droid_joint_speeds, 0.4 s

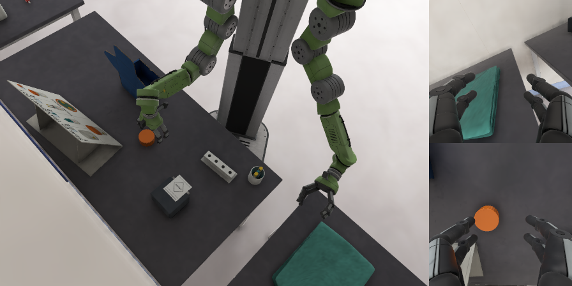R joints 26 -15 39 82 130 134 41, 407 -355 112, 0 0 -100, 45 89 0, 88, tips 18 -52 147, 18 52 147, -18 52 147, -18 -52 147. L joints 46 -11 63 4 113 -77 -38, 558 358 122, 90 -38 -22, -44 -78 -45, 89, tips 18 53 146, 18 -52 147, -18 -52 147, -18 52 147. Torso joints 829. Base. Camera 1041 -38 1372, -46 -3 -89, -24 97 9

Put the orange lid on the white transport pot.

[0.21, 0.11, -0.02, -0.11, 0.03, -0.03, -0.13, 0.30, 0.000, 0.000, 0.000, 0.000, 0.000, 0.000, 0.000, 0.000, 0.000, 0.000, 0.000, 0.000, 0.00, 0.00, 0.00, 0.00, 0.00, 0.00, 0.00, 0.29, 0.000, 0.000, 0.000, 0.000, 0.000, 0.000, 0.000, 0.000, 0.000, 0.000, 0.000, 0.000, 0.000, 0.000, 0.000, 0.000]
